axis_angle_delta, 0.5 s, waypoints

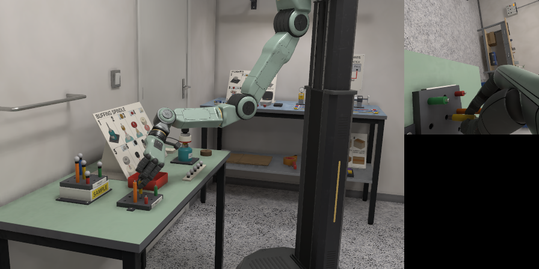R 732 282 71, 56 9 -82, -10 99 3, 0, tips 20 42 149, 22 68 151, 8 54 78, -13 50 69. Base. Camera 831 1620 523, -22 -95 -21, -97 22 2

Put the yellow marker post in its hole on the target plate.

position: -0.1 0.0 -1.0; rotation: -0.96 -0.28 0.02 0.8; thumb: 0.1 0.7 -0.2; index: 0.1 -0.8 -0.2; middle: 0.0 0.0 0.0; ring: 0.0 0.0 0.0
base: 0.0 0.0 0.0
